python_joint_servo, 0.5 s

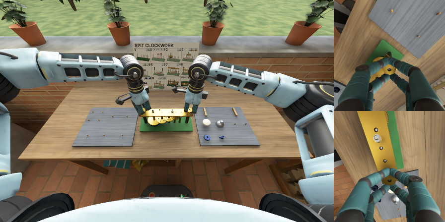R joints 89 36 -88 101 -91 91 -102, 467 -111 127, 0 0 -100, 97 -23 0, 0, tips 19 -5 131, 19 6 131, -19 7 131, -19 -4 131. L joints 113 33 -117 102 -74 73 100, 466 119 126, 0 0 -100, 79 61 0, 0, tips 19 4 130, 19 -6 130, -19 -4 130, -19 6 130. Torso joints 678. Base. Head 0 52. Camera 129 0 551, 61 0 -79, 0 -100 0
right.servo_j([1.547, 0.627, -1.537, 1.759, -1.589, 1.594, -1.779])
right.gripper.move(0.000)
right.move_thumb(0.019, -0.005, 0.131)
right.move_index(0.019, 0.006, 0.131)
right.move_middle(-0.019, 0.007, 0.131)
right.move_ring(-0.019, -0.004, 0.131)
left.servo_j([1.968, 0.573, -2.042, 1.773, -1.286, 1.274, 1.739])
left.gripper.move(0.000)
left.move_thumb(0.019, 0.004, 0.130)
left.move_index(0.019, -0.006, 0.130)
left.move_middle(-0.019, -0.004, 0.130)
left.move_ring(-0.019, 0.006, 0.130)
torso.move(0.678)
base.move(0.000, 0.000, 0.000)
head.move(0.001, 0.907)

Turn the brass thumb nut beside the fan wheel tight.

right.servo_j([1.557, 0.627, -1.549, 1.762, -1.587, 1.586, -0.529])
right.move_thumb(0.018, 0.022, 0.113)
right.move_index(0.019, -0.031, 0.101)
right.move_middle(-0.019, -0.029, 0.102)
right.move_ring(-0.019, 0.032, 0.102)
left.servo_j([1.905, 0.594, -1.965, 1.770, -1.335, 1.328, 0.509])
left.move_thumb(0.019, -0.019, 0.113)
left.move_index(0.019, 0.029, 0.102)
left.move_middle(-0.019, 0.029, 0.103)
left.move_ring(-0.019, -0.029, 0.102)
